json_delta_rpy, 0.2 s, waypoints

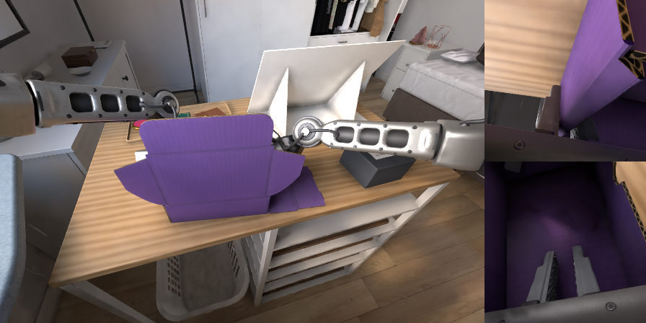R 450 -55 838, 3 69 -72, 100 -2 2, 20. L 407 107 857, -59 1 -81, -2 -100 0, 12. Base. Head -8 44. Camera 119 -11 1241, 71 -10 -69, -14 -99 0

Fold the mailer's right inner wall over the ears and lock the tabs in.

{"right": {"position": {"x": -4.1, "y": 0.2, "z": -16.9}, "rotation": {"roll": 0.1, "pitch": 1.0, "yaw": 0.1}}, "left": {"position": {"x": 1.3, "y": -1.7, "z": -2.0}, "rotation": {"roll": 0.2, "pitch": 0.0, "yaw": 0.0}, "grip": 0.07}, "base": {"forward": 0.0, "left": -0.2, "turn_left": 0.0}, "head": {"pan": 0.0, "tilt": -0.1}}
